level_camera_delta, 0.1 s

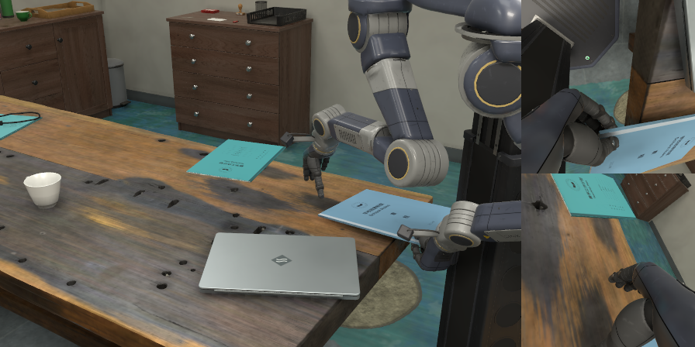R 132 645 1398, 6 100 -1, -20 2 98, 96, tips 15 -13 123, 21 106 124, 4 106 125, -13 107 122, -28 104 102. L 343 663 1136, -6 14 99, 0 -99 14, 0, tips 16 -41 124, 23 -55 125, 3 -54 125, -12 -54 121, -28 -51 109. Camera 698, -1 40 92, 100 1 0

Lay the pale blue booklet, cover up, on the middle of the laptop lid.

R460500535500492500500t500500500i500499500m500500500r500500500 L502460499505500500500t505464479i496521489m502512494r500502499l500499500
